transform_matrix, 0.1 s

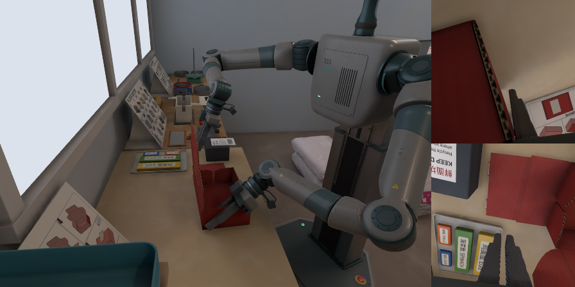R 551 -277 122, 34 -10 -93, 25 97 -1, 8. L 650 68 26, 80 -9 -60, 26 94 20, 22. Base. Camera 915 666 644, -38 -81 -45, -91 42 1
right matrix: -0.904 0.253 0.345 0.551 0.234 0.968 -0.096 -0.277 -0.358 -0.006 -0.934 0.122; gripper: 0.008
left matrix: -0.546 0.262 0.796 0.650 0.316 0.944 -0.095 0.068 -0.776 0.199 -0.598 0.026; gripper: 0.022
base: 0.000 0.000 0.000

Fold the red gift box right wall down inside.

right matrix: -0.955 0.256 0.150 0.545 0.252 0.967 -0.043 -0.328 -0.156 -0.003 -0.988 0.092; gripper: 0.009
left matrix: -0.531 0.249 0.810 0.649 0.316 0.945 -0.084 0.067 -0.787 0.211 -0.580 0.022; gripper: 0.020
